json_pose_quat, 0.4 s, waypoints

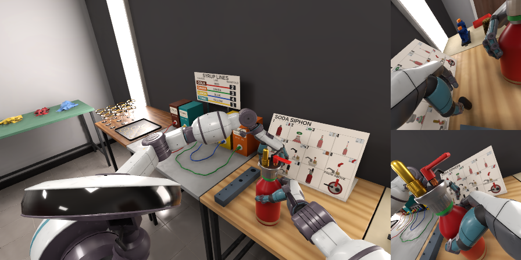R 687 -3 989, -1 86 -50, 100 1 0, 85, tips 21 5 153, 30 109 154, 6 111 154. L 879 101 963, -1 -1 -100, -43 90 -1, 47, tips 21 -24 154, 29 -91 155, 6 -92 155. Base. Camera 117 -340 1577, 55 72 -43, 76 -65 -11
{"right": {"position": [0.687, -0.003, 0.989], "rotation": [0.353, -0.610, -0.616, -0.352], "gripper": 0.085, "thumb": [0.021, 0.005, 0.153], "index": [0.030, 0.109, 0.154], "middle": [0.006, 0.111, 0.154]}, "left": {"position": [0.879, 0.101, 0.963], "rotation": [0.007, 0.221, -0.975, 0.005], "gripper": 0.047, "thumb": [0.021, -0.024, 0.154], "index": [0.029, -0.091, 0.155], "middle": [0.006, -0.092, 0.155]}, "base": [0.000, 0.000, 0.000]}

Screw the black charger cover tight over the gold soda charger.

{"right": {"rotation": [0.353, -0.609, -0.616, -0.353], "gripper": 0.070, "thumb": [0.023, 0.036, 0.151], "index": [0.029, 0.090, 0.154], "middle": [0.007, 0.099, 0.154]}, "left": {"position": [0.877, 0.103, 0.908], "rotation": [0.003, 0.221, -0.975, 0.004], "middle": [0.006, -0.091, 0.155]}}
